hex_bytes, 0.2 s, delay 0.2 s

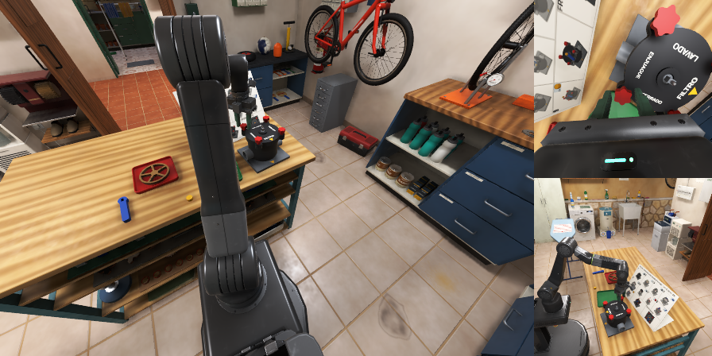R -102 426 697, 0 100 0, 91 0 -40, 42. Base. Camera 586, 0 74 67, 100 0 0

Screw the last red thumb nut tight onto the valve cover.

8047FE8078017FD808D22800800800
